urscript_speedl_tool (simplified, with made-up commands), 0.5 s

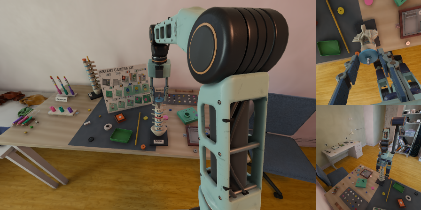R 6 367 519, 0 100 -1, 100 0 -2, 46. Base. Camera 703, 0 63 77, 100 0 0

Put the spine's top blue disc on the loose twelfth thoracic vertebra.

speedl(in_tool([0.000, 0.001, -0.160, 0.00, 0.00, 0.00]), a=5)
rq_move(183)
set_base([0.000, 0.000, 0.000])
